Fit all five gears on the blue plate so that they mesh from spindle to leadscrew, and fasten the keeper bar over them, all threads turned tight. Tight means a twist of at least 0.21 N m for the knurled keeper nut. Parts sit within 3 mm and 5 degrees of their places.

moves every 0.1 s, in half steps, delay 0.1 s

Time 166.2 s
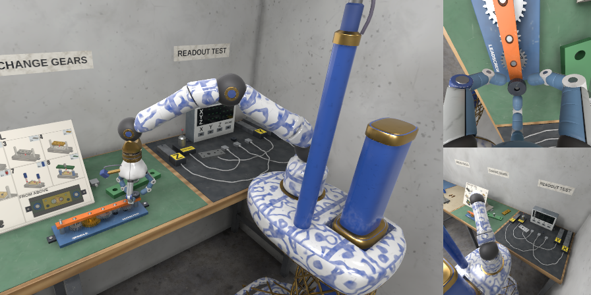C528 R437665466501600501490499600039t500472632i524514632m476515632e511566472

R500500500500390500500
R500500500500390500500
R502500501500388500500
R502500501500388500500
R500500500500390500500
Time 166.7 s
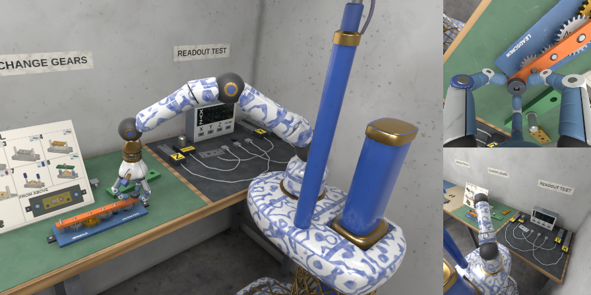C528 R437665466501600500411500545039t500472633i524514633m476514632e510567479

R500500500500390500500
R500500500500388500500
R500500500502388501500
R500500500502388501500
R503500500501390498500
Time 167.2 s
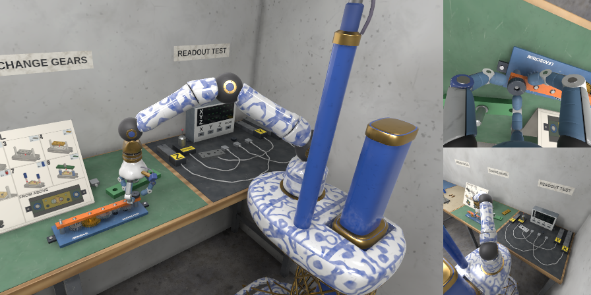C528 R437665466500600500415500448039t500472633i524514633m476514632e510569485

R503500500501390498500
R500498500500388500500
R500500500500388500500e498516529
R500500500500388500500
R500500500500388500500
